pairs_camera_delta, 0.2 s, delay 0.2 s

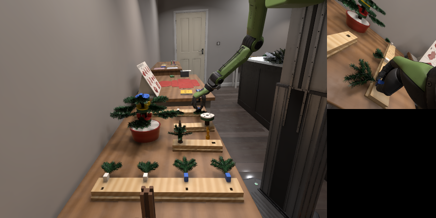R 233 -6 1197, 2 93 36, -100 -2 9, 8, tips 15 34 124, 25 56 126, 6 58 125, -10 40 61. Base. Camera 1170, -5 -94 -32

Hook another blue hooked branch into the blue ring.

position x=-1 y=-22 z=-6 rotation rx=+0.1 ry=+0.0 rz=+0.0 grip=-8 thumb thumb_x=+2 thumb_y=+19 thumb_z=-7 index index_x=-3 index_y=-12 index_z=-4 middle middle_x=-1 middle_y=-9 middle_z=-4 ring ring_x=+0 ring_y=+1 ring_z=-4 | base forward=+0 left=+0 turn_left=+0.0
